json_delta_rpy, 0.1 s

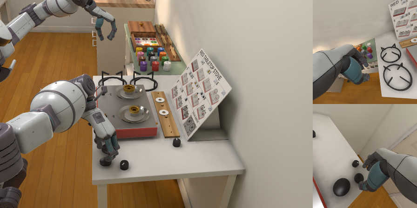R 604 -307 67, 2 -2 -100, 49 -87 3, 55, tips 22 20 153, 34 96 155, 9 96 155. L 643 415 243, 1 0 -100, -94 -33 -1, 24, tips 21 -36 153, 33 -80 154, 9 -80 155. Base. Camera 576 -1195 843, 19 82 -53, 98 -18 8

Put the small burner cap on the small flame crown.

{"right": {"position": {"x": 0.0, "y": 0.0, "z": -9.5}}}
